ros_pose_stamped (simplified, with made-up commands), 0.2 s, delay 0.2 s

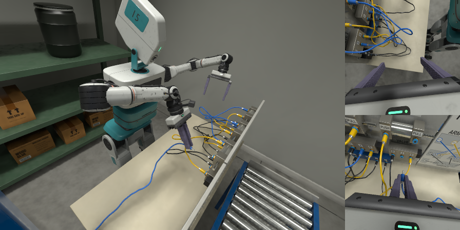R 502 -82 222, 56 2 -83, 4 -100 0, 12. L 381 410 255, 11 -39 -91, -96 -28 0, 128. Base. Camera 703 -580 764, -44 68 -59, 77 62 14
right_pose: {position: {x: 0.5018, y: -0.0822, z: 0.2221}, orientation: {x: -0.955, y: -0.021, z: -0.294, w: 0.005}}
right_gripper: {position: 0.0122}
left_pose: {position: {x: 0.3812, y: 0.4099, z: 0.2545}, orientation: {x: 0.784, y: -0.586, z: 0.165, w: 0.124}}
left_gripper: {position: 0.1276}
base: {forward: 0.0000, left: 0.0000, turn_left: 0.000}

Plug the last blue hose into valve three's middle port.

right_pose: {position: {x: 0.5632, y: -0.0658, z: 0.1733}, orientation: {x: -0.955, y: -0.007, z: -0.297, w: 0.005}}
right_gripper: {position: 0.0000}
left_pose: {position: {x: 0.3813, y: 0.4095, z: 0.2550}, orientation: {x: 0.784, y: -0.586, z: 0.166, w: 0.124}}
